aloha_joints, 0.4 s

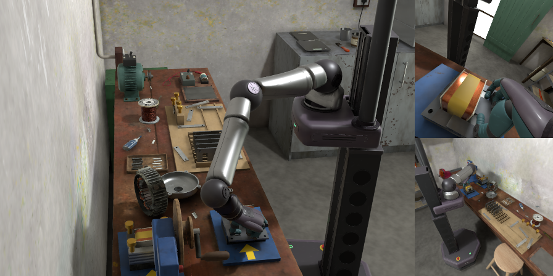R joints -39 88 49 45 -30 93 -118, 316 441 47, 5 -24 -97, -98 -21 0, 21, tips 18 21 107, 18 71 109, 6 45 63, -10 43 56, -22 41 51. Torso joints 735. Base. Camera 387 1650 994, 4 -89 -46, -100 -5 2
[-0.683, 1.541, 0.851, 0.780, -0.529, 1.619, -2.052, 0.22, 0.018, 0.021, 0.107, 0.018, 0.071, 0.109, 0.006, 0.045, 0.063, -0.010, 0.043, 0.056, -0.022, 0.041, 0.051, 0.735, 0.000, 0.000, 0.000]

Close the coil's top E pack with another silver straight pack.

[-0.679, 1.531, 0.853, 0.791, -0.526, 1.619, -2.047, 0.28, 0.016, 0.018, 0.106, 0.016, 0.076, 0.108, 0.006, 0.044, 0.069, -0.010, 0.040, 0.060, -0.021, 0.038, 0.054, 0.735, 0.000, 0.000, 0.000]
